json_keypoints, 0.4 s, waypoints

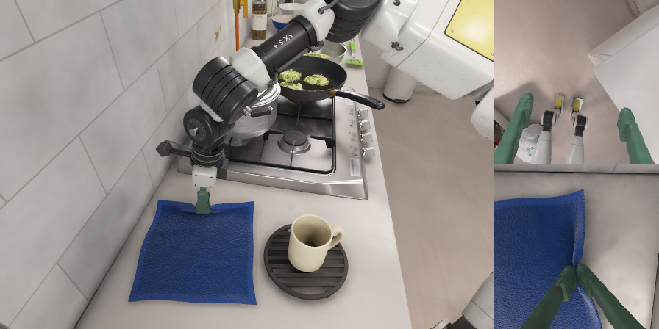R 626 -628 895, 12 -8 -99, -56 -83 0, 2. L 512 -18 1036, 0 0 -100, 0 -100 0, 124. Camera 791 -181 1456, -40 -62 -67, -84 55 0
{"right": {"points": [611.2, -618.1, 1013.7, 632.1, -618.5, 895.0, 619.7, -637.0, 895.0]}, "left": {"points": [512.3, -17.8, 1155.6, 512.1, -89.7, 1035.5, 512.0, 54.3, 1035.6]}}

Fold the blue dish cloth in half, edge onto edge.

{"right": {"points": [647.1, -565.7, 1020.1, 667.4, -569.5, 901.5, 655.2, -585.4, 901.6]}, "left": {"points": [512.5, -17.4, 1156.0, 512.6, -89.4, 1036.0, 512.5, 54.6, 1036.0]}}
